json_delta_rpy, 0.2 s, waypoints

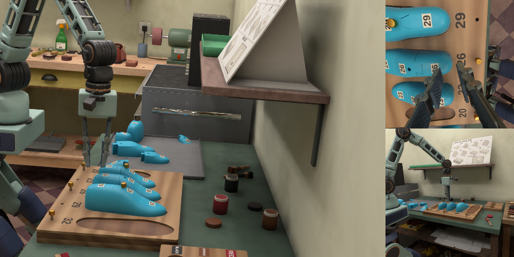R 363 -276 131, -1 0 -100, -98 -20 1, 27. Base. Camera 593 -1533 573, 2 97 -26, 100 0 8

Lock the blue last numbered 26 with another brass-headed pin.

{"arm": {"position": {"x": -23.7, "y": 0.2, "z": -2.7}, "rotation": {"roll": 0.0, "pitch": -0.4, "yaw": 30.8}}, "base": {"forward": -0.5, "left": 0.1, "turn_left": 0.0}}
